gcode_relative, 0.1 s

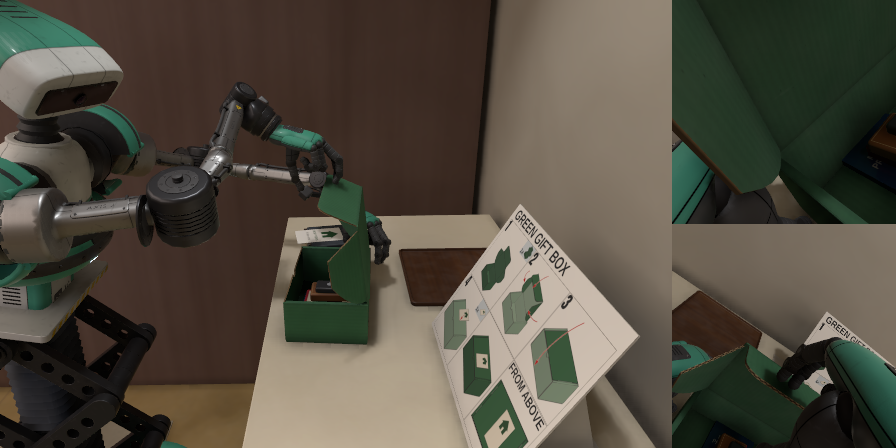R 549 138 274, 25 -3 -97, 96 -9 25, 61, tips 15 9 125, 23 84 125, 6 85 125, -10 40 66, -22 39 60. L 653 198 61, 11 -37 -92, -82 49 -29, 56, tips 15 -11 124, 24 -82 125, 6 -82 125, -10 -40 66, -22 -39 60. Base. Camera 582 -920 626, 0 92 -39, 100 -1 -1

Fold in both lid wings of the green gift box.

T1 G91 G1 X-0.5 Y-3.5 Z2.5 A0.7 B-0.4 C-0.6 S56.0
T1 M100 (thumb) 0.0 2.9 0.0
T1 M100 (index) 0.1 -3.8 0.0
T1 M100 (middle) 0.0 -4.1 0.0
T2 G91 G1 X0.0 Y0.8 Z1.9 A-0.5 B0.3 C0.8 S51.1
T2 M100 (thumb) -0.1 -3.9 0.0
T2 M100 (index) 0.5 4.2 -0.4
T2 M100 (middle) 0.3 3.6 -0.6
